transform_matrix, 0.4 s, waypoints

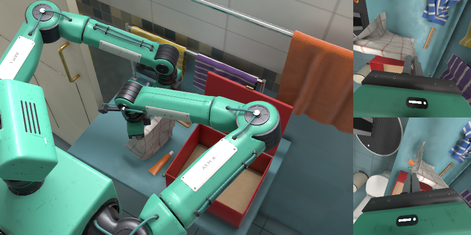R 421 0 252, 4 0 -100, 80 60 3, 2. L 588 -2 246, -1 0 -100, 100 0 -1, 7. Base. Camera -87 -480 1328, 48 31 -82, 53 -85 -1
right matrix: -0.596 0.802 0.038 0.421 0.803 0.597 -0.002 0.000 -0.025 0.029 -0.999 0.252; gripper: 0.002
left matrix: -0.004 1.000 -0.005 0.588 1.000 0.004 0.004 -0.002 0.004 -0.005 -1.000 0.246; gripper: 0.007
base: 0.000 0.000 0.000

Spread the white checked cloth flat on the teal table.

right matrix: -0.606 0.795 0.036 0.423 0.795 0.606 -0.005 -0.003 -0.026 0.026 -0.999 0.273; gripper: 0.005
left matrix: 0.007 1.000 -0.006 0.590 1.000 -0.007 0.004 -0.005 0.004 -0.006 -1.000 0.268
